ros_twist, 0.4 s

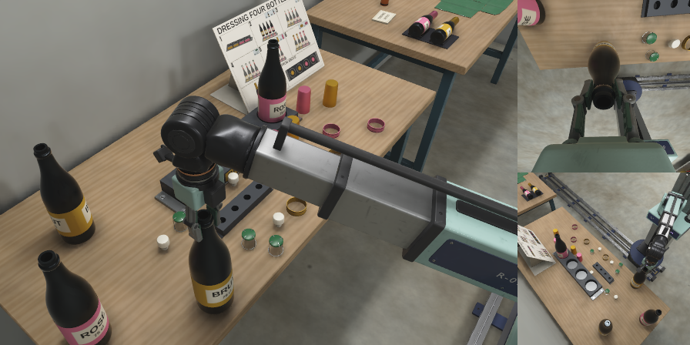R 664 237 267, 0 0 -100, -3 -100 0, 35. Camera 263 581 911, 44 -56 -70, -78 -62 0

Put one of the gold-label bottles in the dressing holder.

twist: {linear: {x: 0.108, y: -0.128, z: 0.105}, angular: {x: -0.01, y: 0.00, z: 0.04}}
gripper: {position: 0.024}
